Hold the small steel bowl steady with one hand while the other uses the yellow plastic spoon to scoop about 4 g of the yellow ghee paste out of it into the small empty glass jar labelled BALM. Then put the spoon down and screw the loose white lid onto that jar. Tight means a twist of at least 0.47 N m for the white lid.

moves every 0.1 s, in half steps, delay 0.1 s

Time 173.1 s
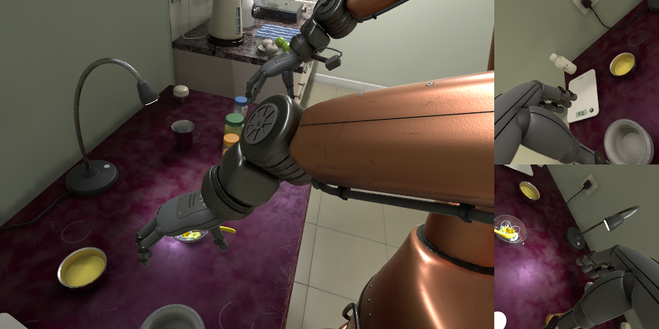C540 R517581405500600500400500493080t513490603i518589604m503590605r489590602e596493375 L483585309500600499600500507081t513510603i518411604m503411605r489410602e556506259

hold
R500504500 L500504500
R500514500e500514500 L500514500e500514500
R500528500e502532499 L500528500e502530499
R500542498e500542500 L500542500e500542500
R500550500e497544503 L500550500e498544501
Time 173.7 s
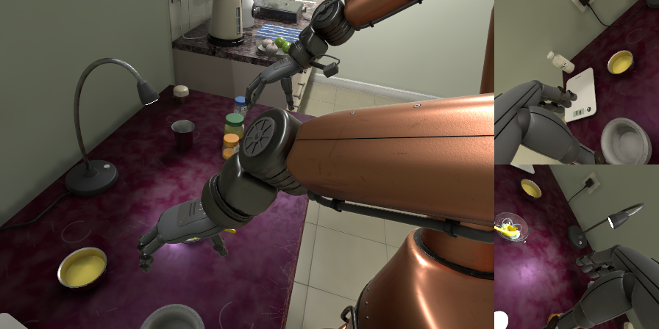C540 R517585405500600500400500492080t513490603i518589604m503590605r489590602e596496375 L483590309500600499600500507081t513510603i518411604m503411605r489410602e556509259

R502550500e495542503 L500548498e498544501
R500542500e500540500 L502542500e500540500
R502538500e500540500 L502538500e500540500
R500536500e500540498 L502538500e500540500
R500540500e500540500 L500540500e500540500
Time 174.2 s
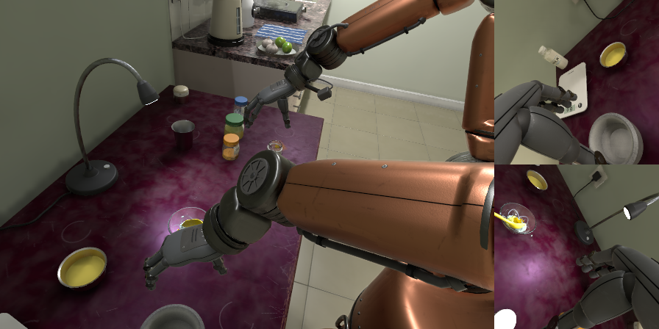C540 R517598405500600500400500493080t513490603i518589604m503590605r489590602e595507375 L483603309499600499600501507081t513510603i518411604m503411605r489410602e555521259

R500538500e500540500 L500538500e500540500
R502540500e500540500 L500538500e500540500
R500538500e500540500 L500540498e500540500
R500536498e502540499 L500536498e500540498
R500526498e507538496 L500526500e505538497
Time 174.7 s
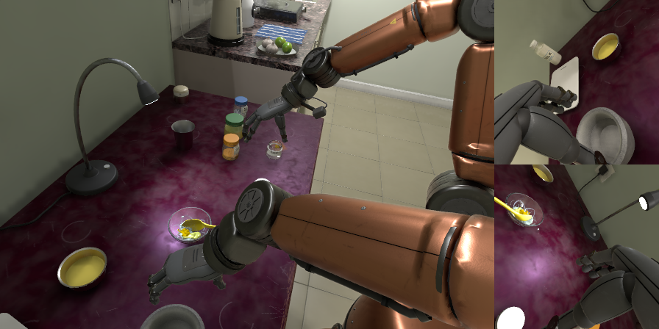C540 R517609405500600500400500492080t513490603i518589604m503590605r489590602e595518375 L483614309500600499600500507081t513510603i518411604m503411605r489410602e555532259

R502512500e505522497 L500512500
hold
hold
hold
hold
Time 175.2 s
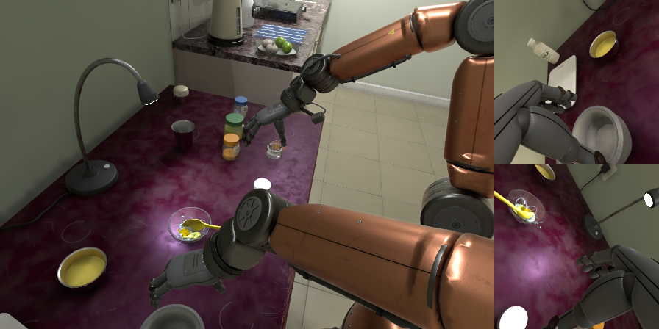C540 R517611405500600500400500492080t513490603i518589604m503590605r489590602e596523375 L483616309500600499600501507081t513510603i518411604m503411605r489410602e556537259

hold
Lt500502500i500497499m500499500
Lt500508496i500491495m500494497r500497499
Lt499514492i500486492m500490494r500492496
Lt498516489i500483488m500483489r500484490
Lt500513489m500488491r500483488
Li500491492m500491493
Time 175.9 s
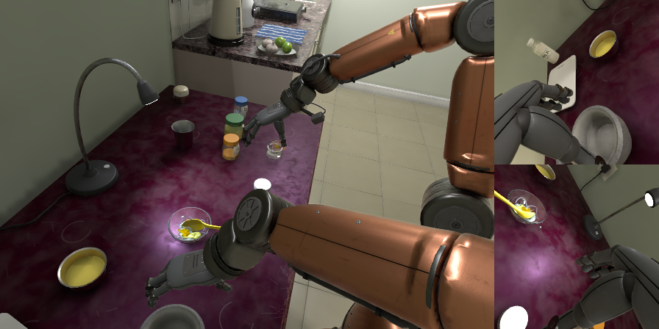C540 R517612405500600500400500492080t513490603i518589604m503590605r489590602e596523375 L483616309500600499600500507081t512523596i518399598m503400599r489402598e556537259

Lt501504496i500496495m500494495r500494494
hold
R500500500t500503501i500497501m500496500r500497500 Lt500499501i500505504m500504503r500505503
R503506511t500509501i500491501m500497500r500494500 L494500500504498501500t500496504i500504504m500505504r500505504
R508512525t500516503i500491502m500495500r500494500 L485504502507494504500i500504504m500505504
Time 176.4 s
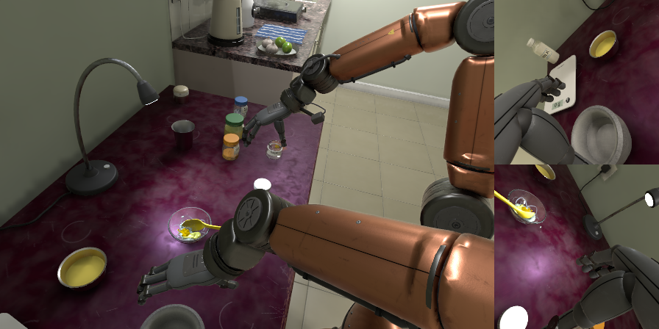C540 R517612405500600500400500492080t513491604i518587605m503588605r490588602e595524375 L483616309499600500600501508081t512530590i518393592m503392593r489392590e556537259

R517524549t500506500i500495500m500495500r500495500 L472508505515490506500t500496503i500503502m500503502r500502502
R521536571t500502499i500497499m500495500r500495500 L461510509522486510500t500498502
R526544585t500499499i500498499m500495500r500495500 L452514509526482513500t500498502r500501501
R529546590i500500499m500499500 L449514508526482511500t500499501i500503502m500501501
R531546590t501519500i500490501m500494500 L449514508528482511500t500502498i500501500m500500501
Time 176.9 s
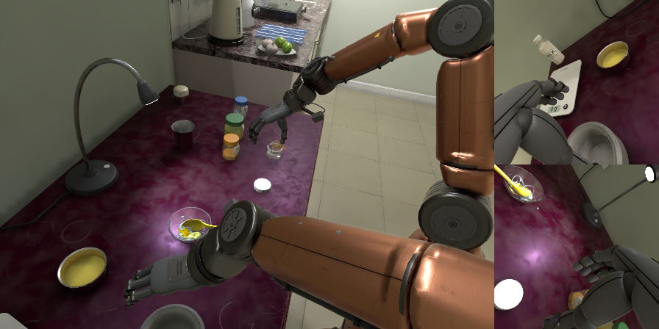C540 R523621422500600500400500493066t513501604i518578605m503581605r490579602e587529384 L473619311491598517598506520081t512525595i518396595m503396596r489396593e551541260

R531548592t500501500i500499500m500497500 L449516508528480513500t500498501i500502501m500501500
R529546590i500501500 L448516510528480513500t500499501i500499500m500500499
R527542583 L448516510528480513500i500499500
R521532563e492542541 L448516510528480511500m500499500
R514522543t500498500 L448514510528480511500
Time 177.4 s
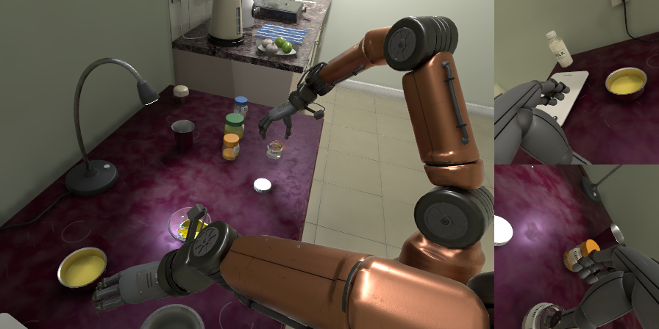C540 R530632444500600499400500493061t513503605i518577605m503577605r490579602e581540395 L459623314476590537592509538081t512524595i518397596m503397596r489396593e547547264

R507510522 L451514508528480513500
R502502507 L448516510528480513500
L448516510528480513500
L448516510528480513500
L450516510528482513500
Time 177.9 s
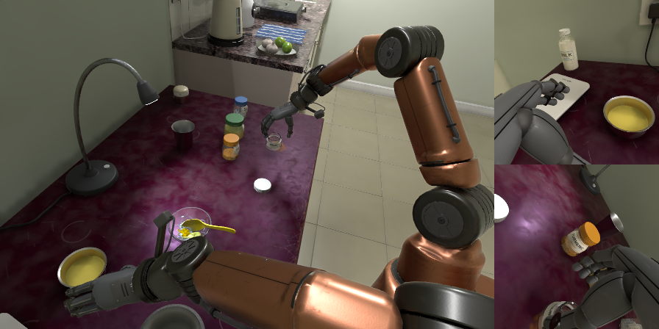C540 R532635450500600500400500493064t512501605i518577605m503577605r490579602e581544399 L445627318459574552583506556081t512524595i518397596m503396596r489396593e540558268

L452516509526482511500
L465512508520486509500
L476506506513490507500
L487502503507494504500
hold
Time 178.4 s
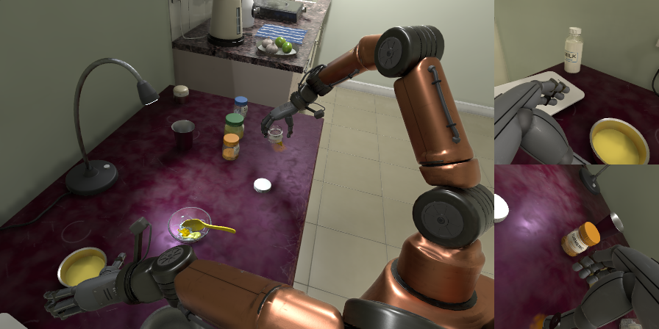C540 R532635450500600500400500493064t512501605i518577605m503577605r490579602e581544399 L433630320444558559573500568081t512524595i518397596m503396596r489396593e534572271

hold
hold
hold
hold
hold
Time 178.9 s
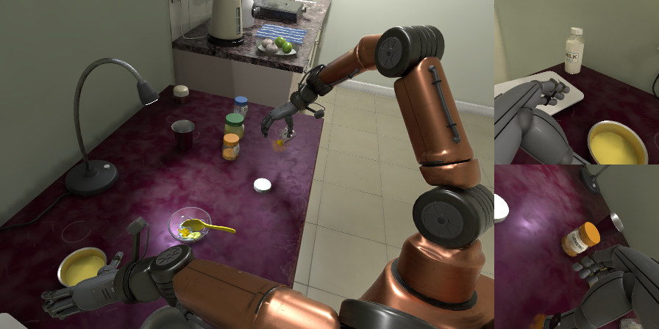C540 R532635450500600500400500493064t512501605i518577605m503577605r490579602e581544399 L433630320444557560573500569081t512524595i518397596m503396596r489396593e534572271

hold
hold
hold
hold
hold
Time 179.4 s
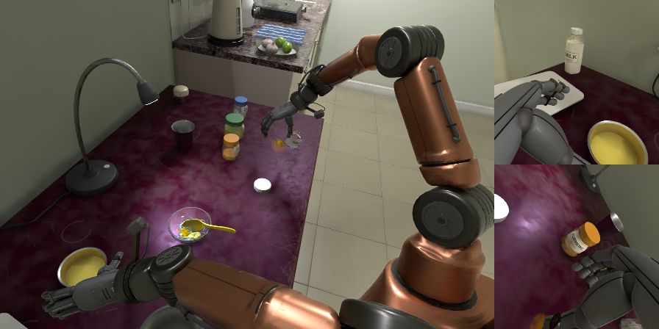C540 R532635450500600500400500493064t512501605i518577605m503577605r490579602e581544399 L433630320444557560573500568081t512524595i518397596m503396596r489396593e534572271

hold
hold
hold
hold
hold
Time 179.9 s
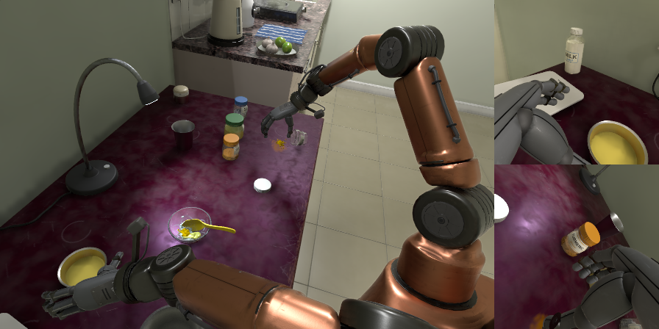C540 R532635450500600500400500493064t512501605i518577605m503577605r490579602e581544399 L433630320444557560573500568081t512524595i518397596m503396596r489396593e534572271

hold
R505496503498504501500t500493500i500507500m500507500r500507500
R511492507495510505500
R518488511489516510500r500505500
R523484514484522513500
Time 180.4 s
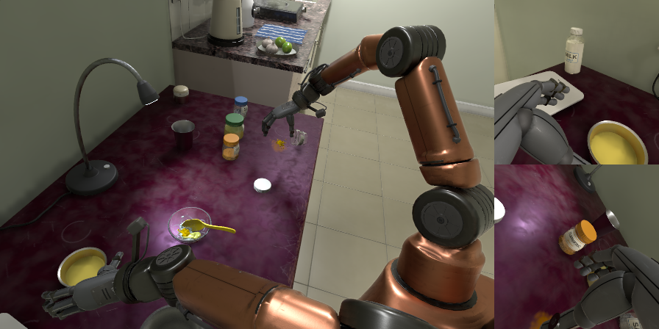C540 R534634451496600495400496500077t512494605i518584605m503584605r490585602e582544399 L433630320444557560573500568081t512524595i518397596m503396596r489396593e534572271

R527482517484526515500
R529480517482528514500
R531482518482528514500
R531486518482528514500
R529492516482528514500
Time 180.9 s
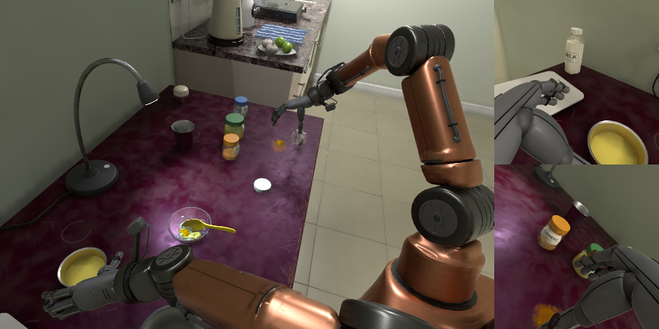C540 R540630456482597483404486524078t512494605i518584605m503584605r490585602e586543400 L433630320444557560573500568081t512524595i518397596m503396596r489396593e534572271

R529494516482528514500
R531498518482528514500
R531500518482528514500
R529500516482528514500
R529500516482528516500
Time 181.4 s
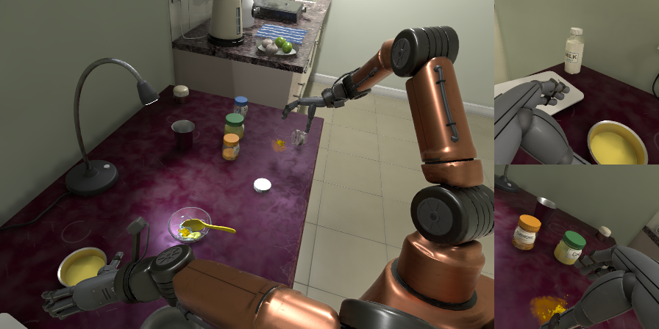C540 R548628460463590475417481552078t512494605i518584605m503584605r490585602e590545402 L433630321444557560573500568081t512524595i518397596m503396596r489396593e534572271

R529500516482528516500
R529500516482528514500
R529500516482526514500
R529500516482526514500
R531502516482528514500
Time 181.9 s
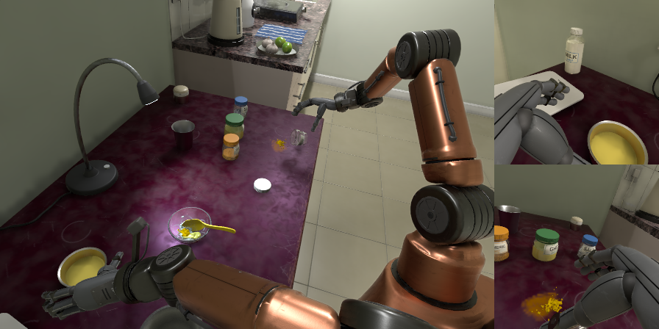C540 R555628464444578472436481575078t512494605i518584605m503584605r490585602e594547405 L433630320444557560573500568081t512524595i518397596m503396596r489396593e534572271

R529504516482528514500
R529508516482528514500
R530512514482528514500
R530514514482528514500
R527516515482528514500
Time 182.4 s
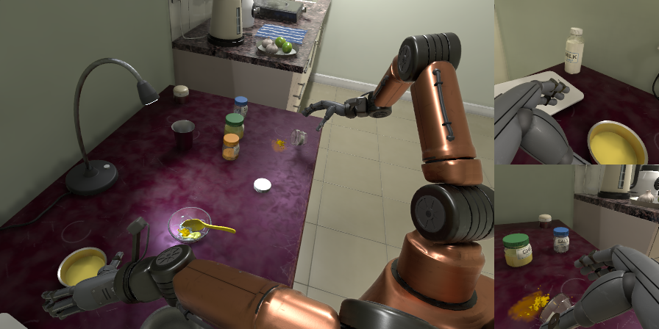C540 R563630469428565477461489591078t512494605i518584605m503584605r490585602e597549407 L433630320444557560573500568081t512524595i518397596m503396596r489396593e534572271

R527518515482526514500
R526518513484524513500
R518512509489518510500
R511506505492512506500
R505504503
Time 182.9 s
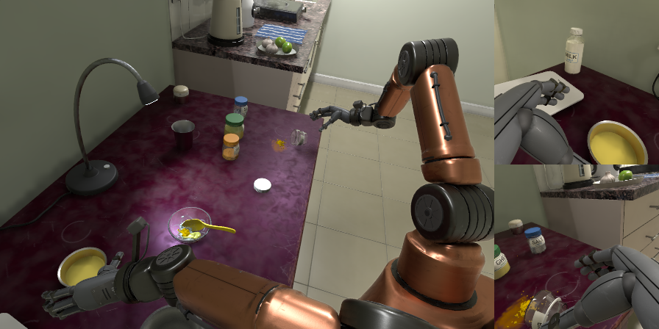C540 R569634472416553486483499599078t512494605i518584605m503584605r490585602e599552409 L433630320444557560573500568081t512524595i518397596m503396596r489396593e534572271

hold
hold
R500498498500502500500
hold
R500498500500500500500
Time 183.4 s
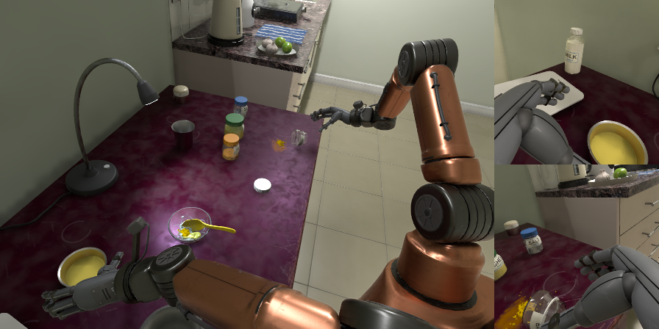C540 R569634472416553487485500599078t512494605i518584605m503584605r490585602e599552410 L433630320444557560573500568081t512524595i518397596m503396596r489396593e534572271

R500500500 L500502500
R496508499 L497510505
R490516498 L491522510500502500500
R481530495 L483540518
R473540493 L477556525500502500500
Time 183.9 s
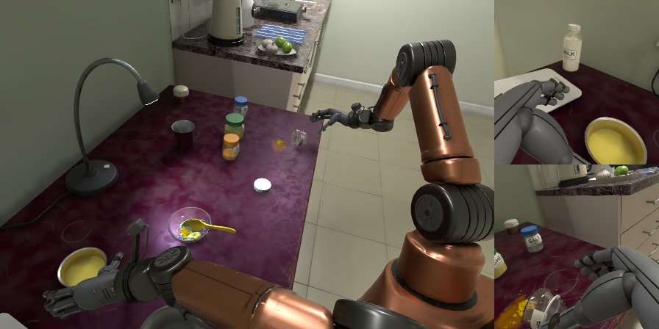C540 R568637472416553487484500599078t512494605i518584605m503584605r490585602e599553410 L431633322444557560573500568081t512524595i518397596m503396596r489396593e534575272

R468542494 L474556529
R468536494 L474546529
R470528495 L477534525
R472522495 L480524522
R478514497 L485512517500502502500
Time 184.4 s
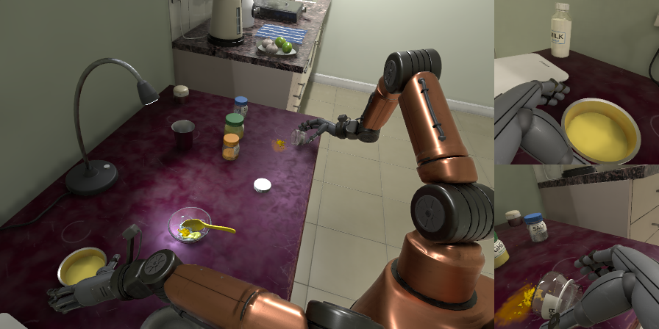C540 R559647470416553486484500599078t512494605i518584605m503584605r490585602e595559413 L425646330445558560574500567081t512524595i518397596m503396596r489396593e533596282

R486506497 L491506510
L495502503
hold
R500500500
Rt500504500i500494500m500495500r500495500 Lt500497502i500507504m500506504r500506504
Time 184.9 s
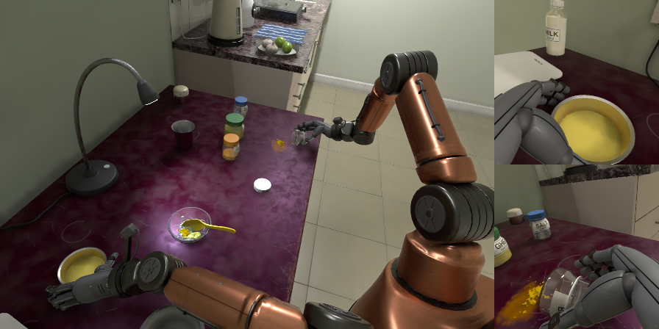C540 R557648470416553487484500599078t512494605i518584605m503584605r490585602e594560414 L423648331445558561574500567081t512524595i518397596m503396596r489396593e535608287

Lt500488507i500513508m500512508r500512508
Rt500504500i500495500m500495500 Li500512508m500512508r500512507
Rt500503500i500495500m500495500r500495500 Li500512506m500513505r500512505
Rt500504500i500495500m500495500 Lt500496502i500511503m500513502r500512502
Ri500495500m500495500r500495500 Lt500493503i500503501m500500499r500506501
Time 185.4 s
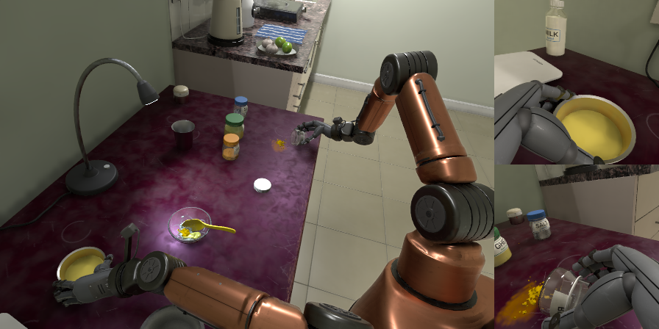C540 R557648470416553487484500599063t513500605i518575605m503576605r490577602e594561414 L423648331445558561574501567081t512515601i518411604m503414605r490413602e536608287

Rt500503500i500495500m500495500r500495500 Lt501488504i499501501m500497500
Rt500503500i500495500m500495500r500495500 Lt501486504
Rt500503500i500495500m500495500r500495500 Lt501490503i499503501m500499500
Rt500503500i500495500m500495500r500495500 Li499508503m500502501r500501500
Rt500503500i500495500m500495500r500495500
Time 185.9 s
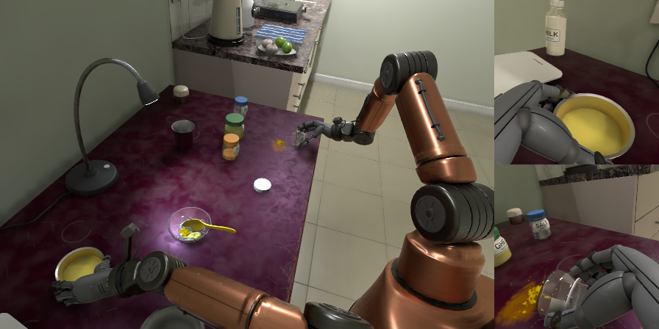C540 R557648470416553487484500599052t513504605i518568605m504570605r490571602e594561414 L423648331445558561574501567081t513508604i518408603m503411605r490415602e536608287

Rt500503500i500495500m500495500r500495500
Rt500499500i500501500m500495500r500495500
Ri500501500m500495500r500495500
Rt500503500i500498500m500499500r500494500
Rt501511499i500493499m500499499
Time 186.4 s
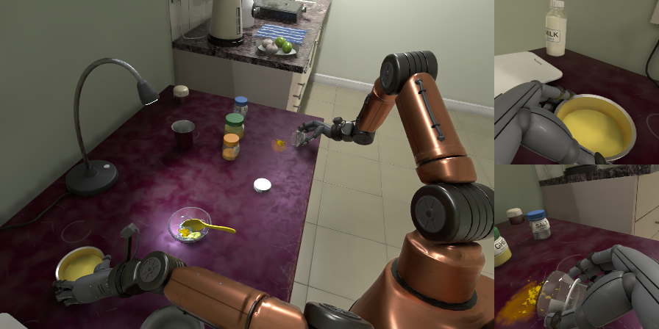C540 R557648470416553487484500599049t512503605i518567605m504563606r490563602e594561414 L423648331445558561574501567081t513510603i518409604m503413606r490416602e536608287

Rt501518499i500490499m500498499
Rt501518499i500491499m500496499r500497499
Rt500519498i500489498m500493499
Ri499488498
hold
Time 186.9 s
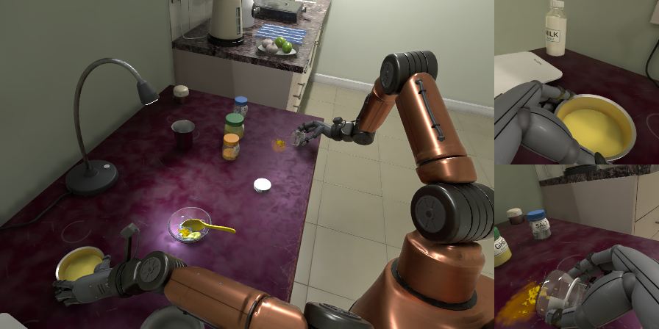C540 R557648470416553487484500599044t513507605i518564605m503563605r490561602e594561414 L423648331445558561574501567081t513510603i518409604m503413606r490416602e536608287

hold
R500490500i500490498 L504500501
R500480500500498500500 L508500502
R499464498502498500500 L512500503
R496454493504498499500 L516500502
R490458483509492496500 L518500502t499494502i499508503
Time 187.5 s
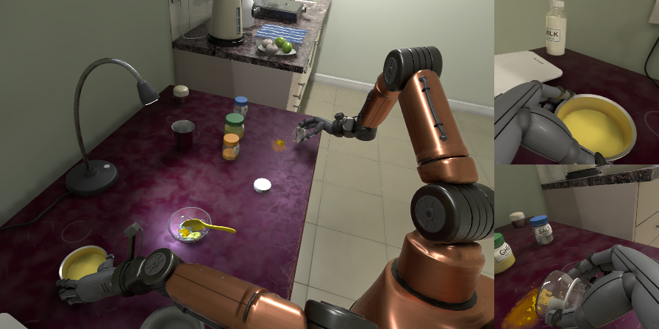C540 R556642469417554486483499599044t513506605i518563605m503563605r489561602e594555411 L425648332445557561574501567081t513510603i518410604m503413606r490416602e534600285

R482468473516486494500 L520500501500500498500
R474478465523482491500 L520502503
R469484459526480488500 L518502502
R467486457528478488500t499519498 L514502503
R468486455528478488500 L510502502t501494502i499504501
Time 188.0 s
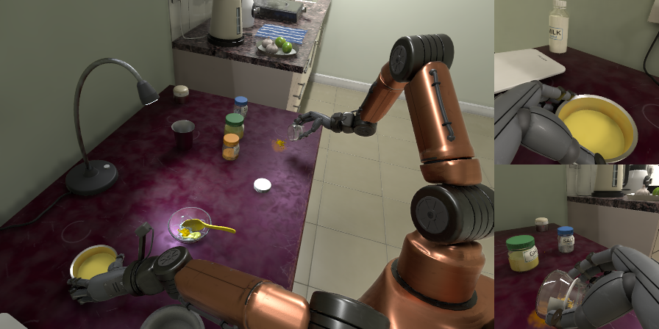C540 R549636460425564485466481592044t513506605i518563605m503563605r489561602e592548406 L430648333445557561574501567081t512512603i519411604m503413606r490416602e533592283

R468488455528478488500 Lt500498501i500501501
R467488457528478488500 Lt500501500i500499500m500499500r500499500
R467490457528478488500 Lt500503498i500497498m500496498r500496500
R468494455527478490500 Lt500505497i499496497m500494497r500494500
R468496455527478490500 Lt499507496i499493496m500492496r500488496
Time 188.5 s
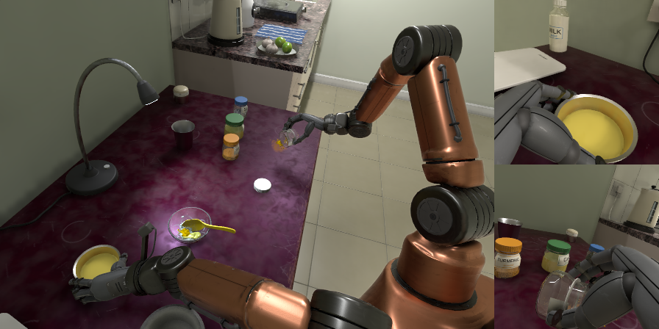C540 R542634449434574488447465577044t512506605i518563605m503563605r489561602e590544401 L430648333445558561575500567081t512515601i519409604m503410605r490413602e533592283

R468500455526478488500 Lt500503498i499492495
R468500455526478488500 L500498502i500495496m500496498
R468500455528478488500 L497498503i500497498
R468502455528480488500 L492498508
R468502455528480488500 L489498510
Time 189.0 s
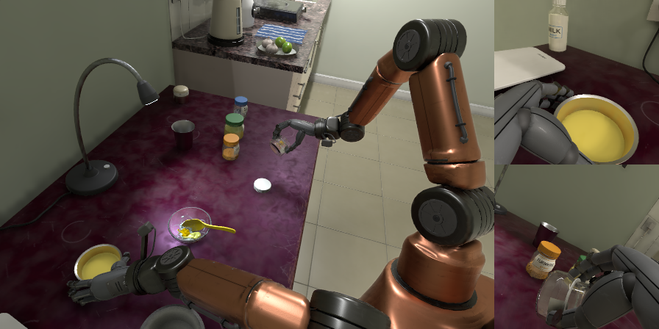C540 R532634436446584497427455551044t512506605i518563605m503563605r489561602e588539396 L429648334445558561574500567081t512518599i518403600m503403601r489402598e534594284

R468502455528478488500 L489500510
R468500455528478488500 L489498510
R468500453528478488500 L492500506
R468500455528478488500 L495500505t500495503i500507504m500506504r500506504
R468502455528478488500 L498498501t500488505i500513505m500512504r500512504
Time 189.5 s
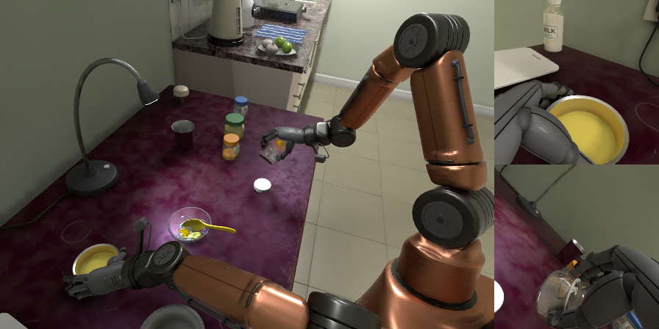C540 R525635425454589508415454525044t512506605i518563605m503563605r489561602e586537393 L427648336446558561575500567081t512518599i518403600m503403601r489402598e535600286

R468502455527478490500 Li500509504m500512503r500512503
R470502453528478488500 Lt500499500i499502501m500505501r500505501
R468502453528480488500 Lt500498501i499502501r500503500
R468504453528480488500 Lt500492502i499508502m500501500
R468506455528478488500 Lt500484504i499512504m500504501
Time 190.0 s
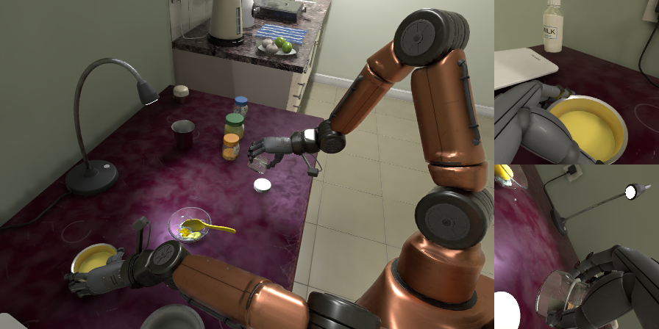C540 R516636412461589523408461495044t512506605i518563605m503563605r489561602e583534389 L427648336445558561574500567081t512516601i518407603m503414605r490414602e535601287

R468508455528478488500 Lt500482504i499512503m500505501
R468512453528480488500 Lt500484503i499513504m500505500r500502500
R468514453528478488500 Lt500486503i499515504m500505500
R468516455528478488500
R468516455528480488500
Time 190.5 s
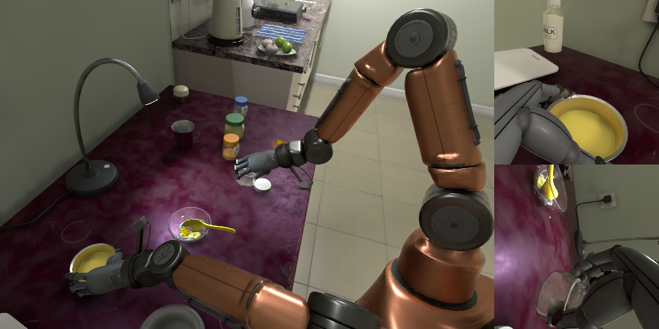C540 R507639400464585538409477467044t512506605i518563605m503563605r489561602e577534386 L427648336445558561574500567081t512510603i519409603m503416605r490417602e535601287

R470516453528480488500
R472516456525480490500
R473516460523480489500
R479510470518484492500
R486506480514490495500 Li498513504
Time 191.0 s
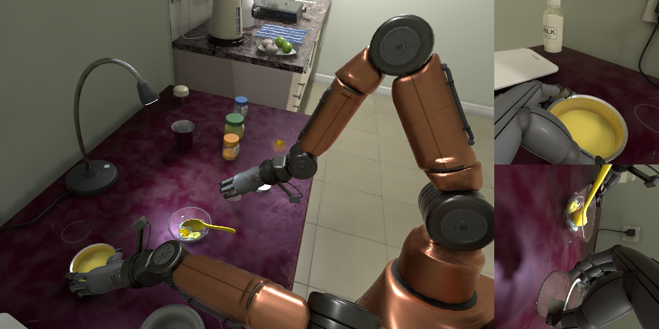C540 R500644389464579551416496446044t512506605i518563605m503563605r489561602e567536381 L427648336445558561574500567081t512511603i519409603m503416605r490417602e535601287

R494502490
hold
Lt500487502
hold
R500500500 L502502500
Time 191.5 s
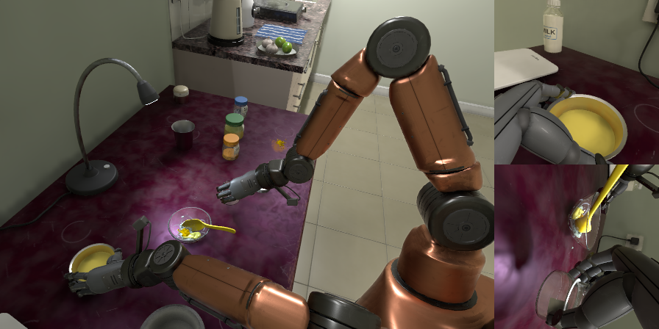C540 R498644387464577553417500444044t512506605i518563605m503563605r489561602e565537380 L427648336445558561574500567081t514509603i519406602m503414605r490417602e535601287

R500504500 L510502500502498500500
R500510500 L523504499500494498500t498490502m501507501r500502501
R500518500 L540504498500490498500
R500522500 L554504497500488498500
R500522500 L563504497500486498500t497489502i496518505r500503500e510436511
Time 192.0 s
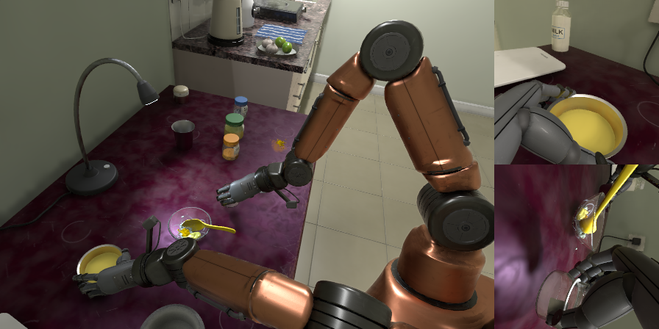C540 R498647387464577553417500444044t512506605i518563605m503563605r489561602e563538380 L433648336442557558571501571081t514510603i520406602m503414606r489417602e535593286

R500516500 L566504498500484498500
R500510500 L568504498500484498500
R500504500 L569504497500484498500i496515504m501506500r501500500
R500502500 L568504498500486498500
R500502500t499514499i500493499m501495499r500498500 L567504502500486498500
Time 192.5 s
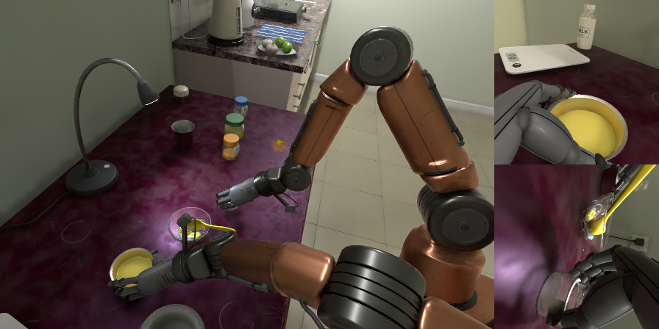C540 R498650387464577553417500444044t512506605i518563605m503563605r489561602e560541381 L450648334434557549560501580081t513510603i520408603m503415606r490418602e538577289

Rt500505500i500497500m500498500r500499500 L569504505500486498500
Rt501499500i500501500m500501500r500501500 L569504505500488498500
Rt501497500i500503500m500503500r500503500 L569504505500488498500
Rt501496500i500505500m500505500r500505500 L567504504500488498500
Rt501485498i500520499m500521499r500521500 L563504503
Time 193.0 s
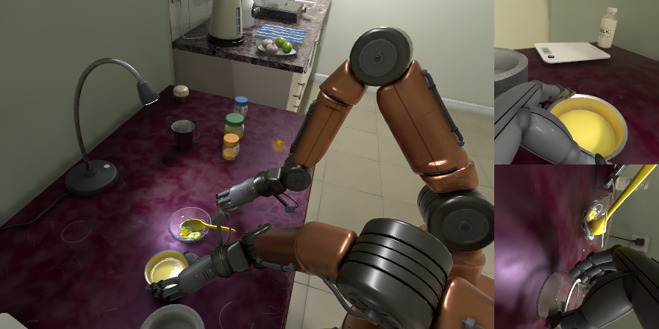C540 R498651387464577553417500444049t512503604i518566605m503565606r489563602e560541381 L468648335429557541550501586081t513510603i520408603m504415606r490418602e543570293

Rt501488499i500518500m500518499r500519500 L559504502502502499500
Rt500495500i500512499r500515499 L553504501502514499500
R500498498i500503500m500503500 L548504499500524498500
R503490495t500503501 L544504497500530498500t499489502i496516505r500502500
R507482489 L544504497502534499500
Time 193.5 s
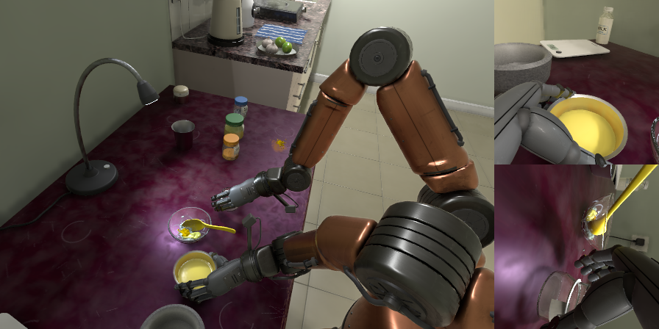C540 R498650387464577553417500444078t512494604i518584605m503584605r489584602e560541381 L483648335434557548560501580081t513510603i520408603m504415606r490418602e546563293

R511468482 L544504497502536499500
R516456477 L542504498500536498500r500500501
R515448475497498497500 L538504497500536498500
R513444474493498494500t500506500i500494500m500495500r500493500 L534504496500536498500t498490502i495517505r501501500
R504444474486494490500t500512500i500488500m500488500r500487500 L529504493500536498500
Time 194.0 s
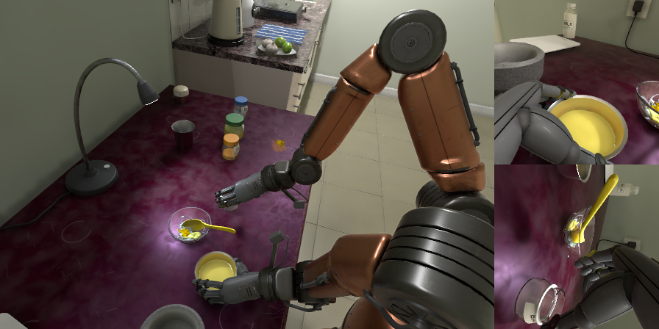C540 R502638381465579551418500443074t513496605i518582606m503583605r489583602e571531377 L495648335455557569584501554081t513510603i520407603m503415606r490418603e545556283

R495446478481490487500t500511500i500489500r500487500 L522504493500534498500
R493460486483492487500t500510500i500490500m500488500r500488500 L516506496501526496500
R496474491488496491500t500511500i500489500m500488500r500488500 L509506496501516496500
R498482493490496491500t500511500i500489500m500488500r500488500e519500513 L507506498500512498500
R497488487488494491500t500510500i500489500r500495500e517506525 L507506498500512498500
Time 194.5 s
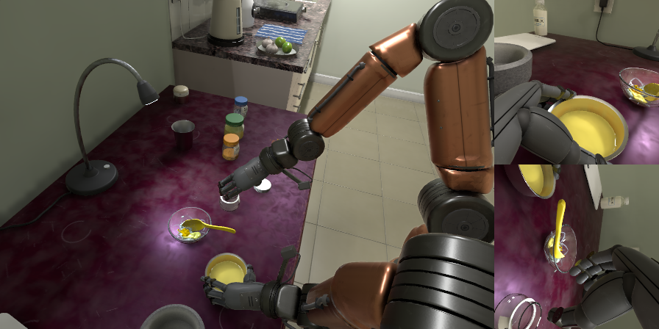C540 R501629376471588537422500438037t513514605i518564606m503563606r489562602e582528377 L499647334470557576594501535081t513511603i519408603m503415606r490418602e543555276

R497488489488494491500t500508500i500494500m500494500r500495500e517510529 L507506498501512496500
R495484497t500504500i500496500m500496500e521512532 L507506498501512496500
R491490502496500493500t500500499m500499500e518522544 L507506496500514498500
R492492498492498492500t500505499i500496499m500498499e520534559 L507506496500516498500
R496486493487494493500t500502500i500499500m500499500e524538560 L507506498501516496500
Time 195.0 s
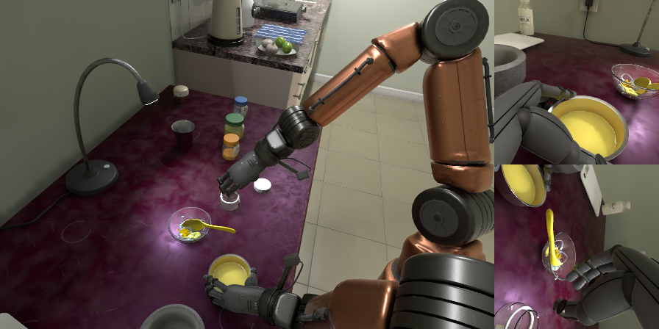C540 R500626375476592530423501436025t513520604i518557606m503557606r489557602e586531385 L500647333479557579597501525081t513511603i519408603m503416606r491418602e542555272

R496484491487494493500e518536552 L509504498501514496500
R492486490486494490500e509538548 L509506496500516498500
R489490487481492487500e501554556 L512506495500526498500
R488492483473490483500 L514504493499532498500
R488494483472490481500 L516504494499534498500
